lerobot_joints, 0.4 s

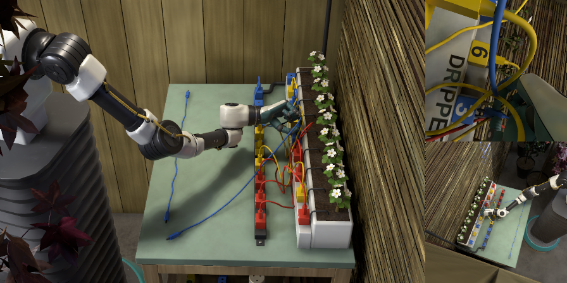R joints 8 35 51 -68 -47 51, 400 -701 130, -23 -93 -29, 92 -31 25, 1, tips 16 34 107, 22 55 108, 7 46 62, -10 44 55, -23 43 51. Torso joints 439. Base. Camera -960 -911 1242, 71 27 -65, 32 -95 -4
{"j1.pos": 7.7, "j2.pos": 35.2, "j3.pos": 51.2, "j4.pos": -68.1, "j5.pos": -47.4, "j6.pos": 50.9, "grip.pos": 1, "thumb_x.pos": 16.3, "thumb_y.pos": 34.4, "thumb_z.pos": 106.6, "index_x.pos": 21.7, "index_y.pos": 55.4, "index_z.pos": 108.2, "middle_x.pos": 6.6, "middle_y.pos": 45.7, "middle_z.pos": 62.1, "ring_x.pos": -10.0, "ring_y.pos": 43.6, "ring_z.pos": 55.0, "little_x.pos": -22.5, "little_y.pos": 42.5, "little_z.pos": 50.6, "t1.pos": 438.6, "forward.pos": 0.0, "left.pos": 0.0, "turn_left.pos": 0.0}

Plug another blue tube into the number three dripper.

{"j1.pos": 8.1, "j2.pos": 34.9, "j3.pos": 49.9, "j4.pos": -69.4, "j5.pos": -47.1, "j6.pos": 52.2, "grip.pos": 0, "thumb_x.pos": 19.0, "thumb_y.pos": 46.0, "thumb_z.pos": 100.4, "index_x.pos": 20.7, "index_y.pos": 44.5, "index_z.pos": 101.8, "middle_x.pos": 6.6, "middle_y.pos": 45.7, "middle_z.pos": 62.2, "ring_x.pos": -10.1, "ring_y.pos": 43.7, "ring_z.pos": 54.8, "little_x.pos": -21.6, "little_y.pos": 42.2, "little_z.pos": 50.2, "t1.pos": 438.6, "forward.pos": 0.0, "left.pos": -0.1, "turn_left.pos": 0.0}
